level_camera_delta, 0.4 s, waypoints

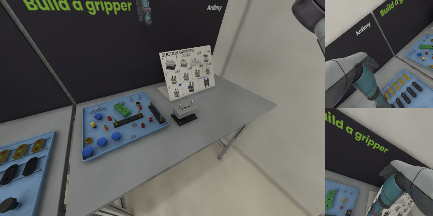R -67 18 543, 0 100 0, -26 0 97, 119, tips 21 -14 152, 30 130 154, 6 130 154. L -619 90 114, 0 100 0, 26 0 -97, 119, tips 21 14 152, 30 -130 154, 6 -130 154. Base. Head -15 42. Camera 447, 0 67 75, 100 0 0

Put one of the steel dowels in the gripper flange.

R500500500500500500465t500500500i492500499m503425445 L500499499500500500500 B500500500 E501500
